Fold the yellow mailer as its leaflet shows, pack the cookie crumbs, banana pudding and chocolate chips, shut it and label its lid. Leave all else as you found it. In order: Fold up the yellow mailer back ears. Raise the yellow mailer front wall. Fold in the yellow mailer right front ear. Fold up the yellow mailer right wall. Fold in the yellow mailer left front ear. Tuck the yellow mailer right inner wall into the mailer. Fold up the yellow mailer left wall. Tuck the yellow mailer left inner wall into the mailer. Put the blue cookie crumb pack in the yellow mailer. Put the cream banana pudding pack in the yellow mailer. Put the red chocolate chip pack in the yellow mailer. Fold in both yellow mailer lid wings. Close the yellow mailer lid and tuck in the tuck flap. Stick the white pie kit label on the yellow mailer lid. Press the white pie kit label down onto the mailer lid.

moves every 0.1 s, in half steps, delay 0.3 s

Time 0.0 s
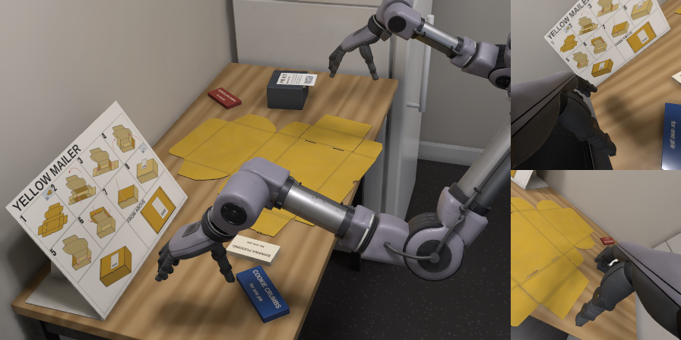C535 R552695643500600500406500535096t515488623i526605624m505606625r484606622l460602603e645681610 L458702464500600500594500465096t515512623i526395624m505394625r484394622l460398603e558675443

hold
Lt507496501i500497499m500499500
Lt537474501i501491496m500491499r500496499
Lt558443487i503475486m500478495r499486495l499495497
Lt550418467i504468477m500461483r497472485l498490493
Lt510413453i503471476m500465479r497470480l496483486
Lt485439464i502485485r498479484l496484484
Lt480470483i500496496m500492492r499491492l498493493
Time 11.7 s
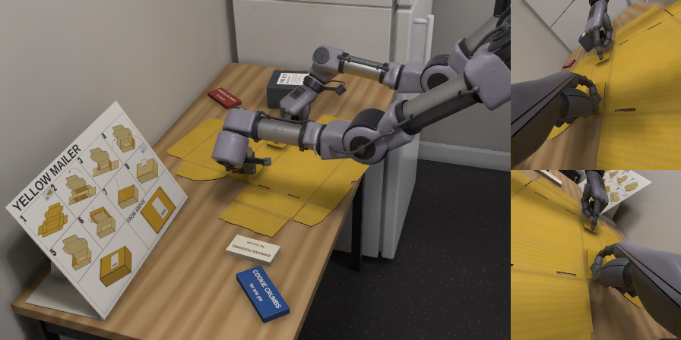C535 R510736635488599492416486448000t533578595i527613620m505540564r489537559l473536555e604685612 L477736581500599514495514401000t532422595i527387620m505459564r489463559l473464555e546675525

R515508495500490496500 L536510482496492500500
R514508496500490496500i499492503 L537510481496490500500i499508503
R514508496503490497500i499493503 L538510483496490500500i499509503
R514508496503492497500 L536510484495490498500
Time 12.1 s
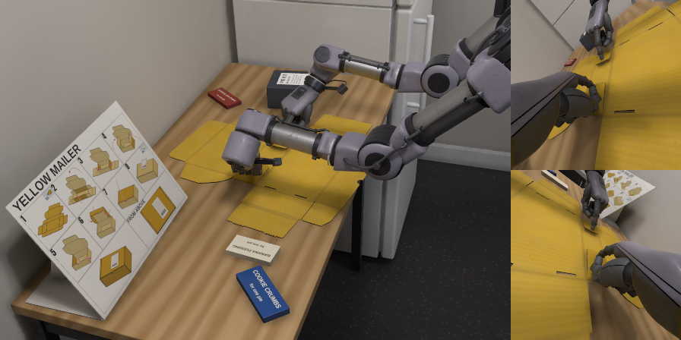C535 R512736634488599492419486444000t533578595i527613621m505540564r489537559l473536555e604685613 L482736579499599514501514401000t532422595i527388621m505459564r489463559l473464555e555683521

R515510495503492497500i499493502 L537512481495490498500i499509503
R515510495503492497500i499492502 L537512481495492498500
R515510495503490497500 L532512483496494500500i499509503
R513506499502492495500 L522508486496494500500
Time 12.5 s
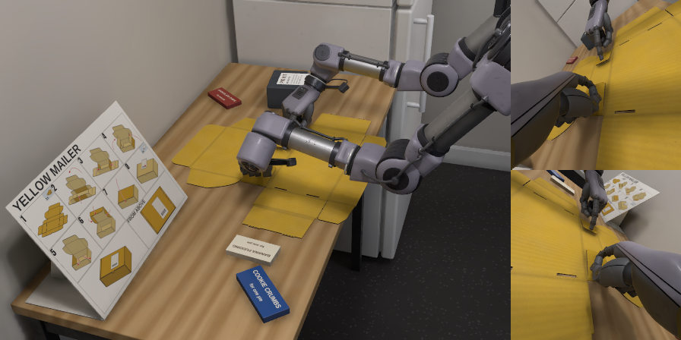C535 R513736634489599492422486439000t533578595i527612621m505540564r489537559l473536555e604685613 L488736577498599514509514401000t532422595i527389621m505459564r489463559l473464555e564690519

R505484511502494495500i499492503 L502486484i499510503
R498462525i499492503 L482464475495500498500
R499446542 L470446463
R509446555i500498501 L471446450i500504501
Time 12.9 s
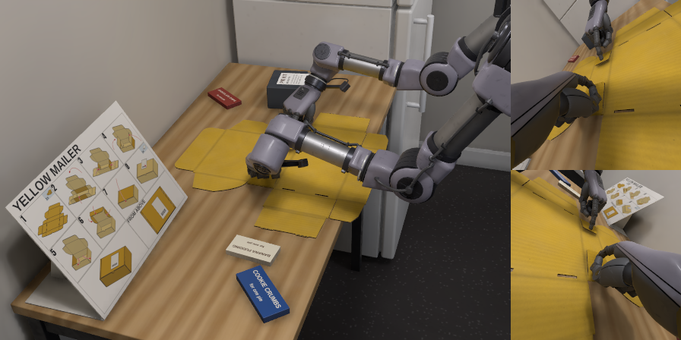C535 R514734634491599491425487435000t533578595i526606623m505540564r489537559l473536555e603684614 L491734573498599513513513402000t532422595i526396623m505459564r489463559l473464555e568693517

R524462564i501505498 L478462437i501494498
R528472566i501506498 L479470433i501492498
R519458553i501506498 L480458445i501492498
R512444532 L485444467
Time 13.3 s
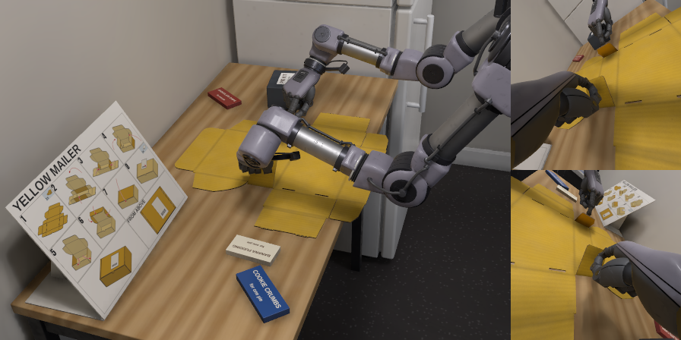C535 R516725644491599492425488435000t533578595i526604623m505540564r489537559l473536555e603682622 L486725564498599512513512402000t532422595i526398624m505459564r489463559l473464555e562692510

R507458515 L493458485
hold
hold
hold
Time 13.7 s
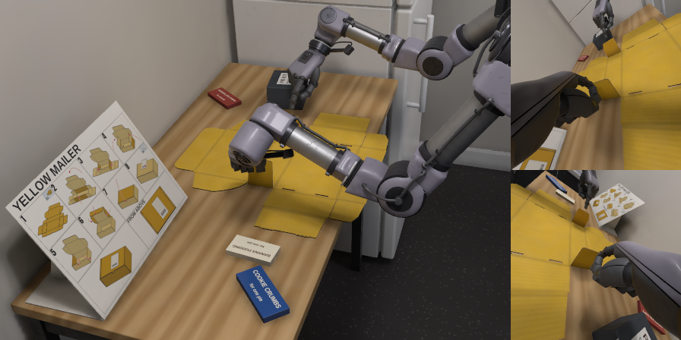C535 R519716652491599492425488434000t533578595i526610622m505540564r489537559l473536555e604680628 L483716556498599512513512402000t532422595i526390622m505459564r489463559l473464555e558690502

B499500501
B491496507
B478488517
L505504498 B467482526
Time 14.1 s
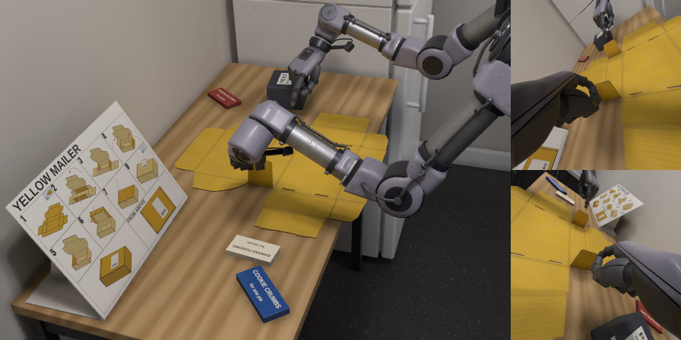C535 R519716652491599492426488434000t533578595i526610622m505540564r489537559l473536555e604680628 L483716556498599512513512402000t532422595i526390622m505459564r489463559l473464555e558690502

R507504501 B462479529
B468482525
B481489515
R495496502
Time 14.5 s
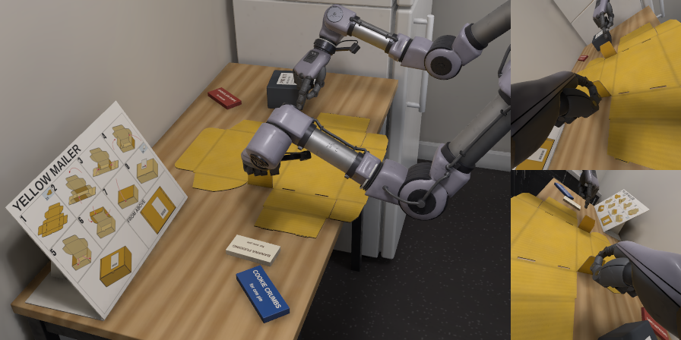C535 R527716644492599491430488429000t533578595i526610622m505540564r489537559l473536555e612680626 L498716545498599512520512403000t532422595i526390622m505459564r489463559l473464555e574690498

hold
hold
hold
hold
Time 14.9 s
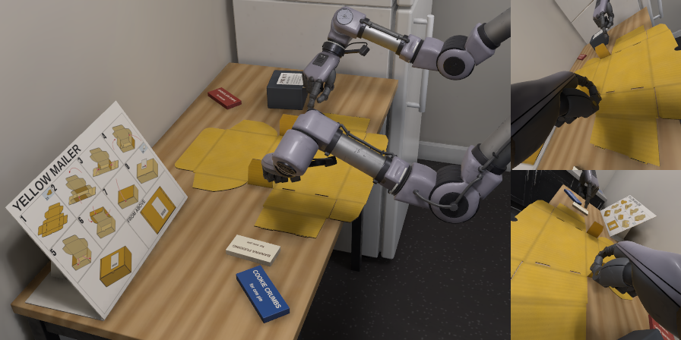C535 R529716642492599491432488428000t533578595i526610622m505540564r489537559l473536555e616680626 L501716543497599512522512403000t532422595i526390622m505459564r489463559l473464555e581690496

hold
R505502496501502502500 L501500506500502500500
R530514480500508511500 L510508533498514501500
R560526458501516522500 L521516561496528500500
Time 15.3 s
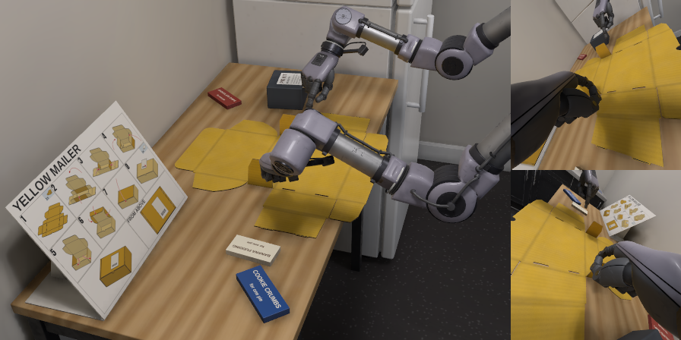C535 R528716642492599491432488428000t533578595i526610622m505540564r489537559l473536555e615680626 L501716543497599512522512403000t532422595i526390622m505459564r489463559l473464555e581690496

R583536445500520529500 L529520579494536501500
R587536439501522530500 L528518582494536501500
R584536438501522530500 L525516581494536501500
R581536437499522531500 L525518581494536501500
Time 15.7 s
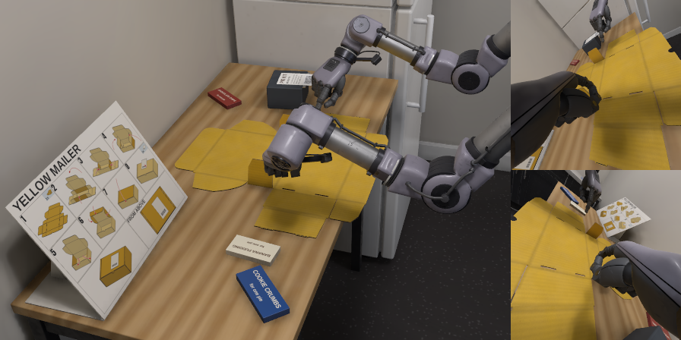C535 R541721634475597494426477436000t533578595i526610622m505540564r489537559l473536555e633694619 L505719556499600509502509400000t532422595i526390622m505459564r489463559l473464555e580688507

R583538436499522531500 L526524583494536501500
R583538436499522531500 L525534581496534500500
R581538437501524532500 L518554564496528500500
R578538439501524530500 L511570543496520502500
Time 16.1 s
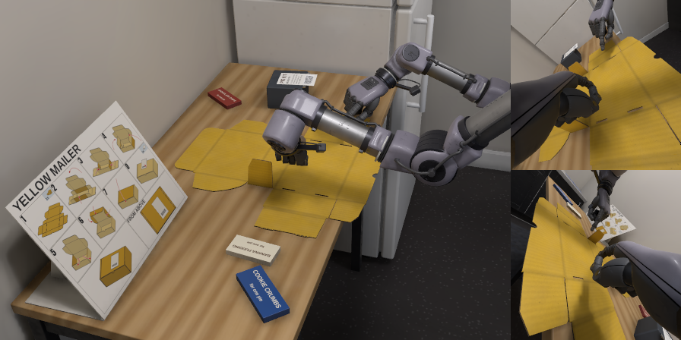C535 R557728621454589500424461448000t533578595i526610622m505540564r489537559l473536555e663703601 L511724573501600505476505403000t532422595i526390622m505459564r489463559l473464555e578682523

R573538438501522530500 L506560519
R570538440499520531500 L501540508501504502500
R560536449499518527500 L500528500
R551536457501516522500 L499528498
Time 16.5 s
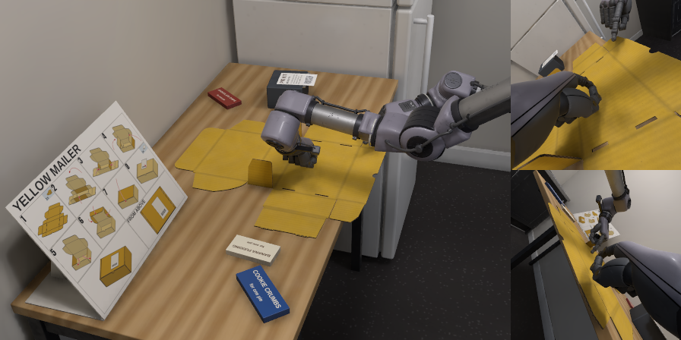C535 R571734610438578509426446459000t533578595i526610622m505540564r489537559l473536555e687699579 L513735581502600503464503407000t532422595i526390622m505459564r489463559l473464555e574675531

R539536465501514517500
R528534474500510515500 L506522499
R518534481501508513500 L507520501
R507536486500506509500 Li499506503
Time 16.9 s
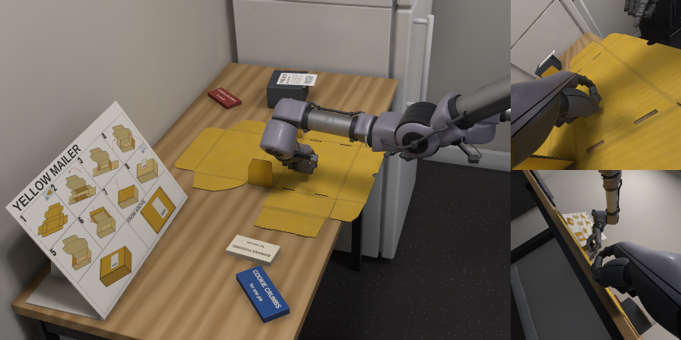C535 R581741600428567517432434468000t533578595i526610622m505540564r489537559l473536555e701693572 L512737580502600506462506408000t532422595i527385619m505459564r489463559l473464555e572673530

R484546490501504506500 Li499507503
R467552495 Li499508503
R474538501 Li499510503
R492512501
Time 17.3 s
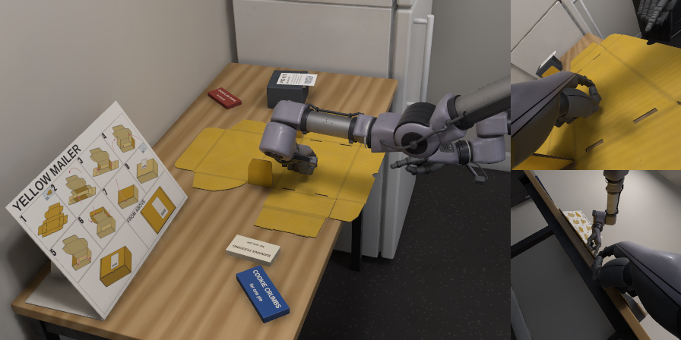C535 R580751597424561522435430472000t533578595i526610622m505540564r489537559l473536555e701694578 L512738581503600507462508408000t532422595i527385620m505459564r489463559l473464555e572673529

hold
hold
R503500501 Li499511504
Li499512505
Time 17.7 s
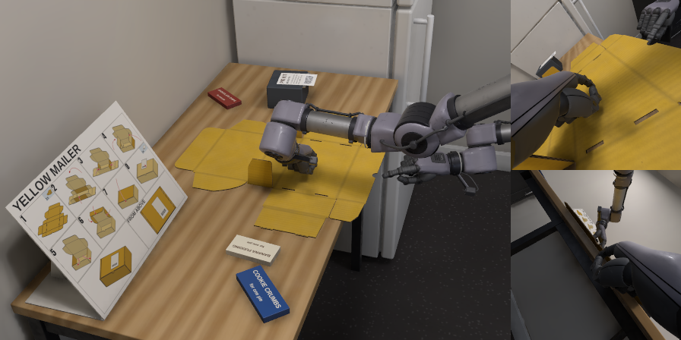C535 R578754597424561522435430471000t533578595i526610622m505540564r489537559l473536555e697697581 L512737581503600507462508408000t532422595i527386619m505459564r489463559l473464555e572673529

R497500503
R486496508 Li499511504
R477492513 Li499513505
R477486513
R483472510500498500500 Li499514505
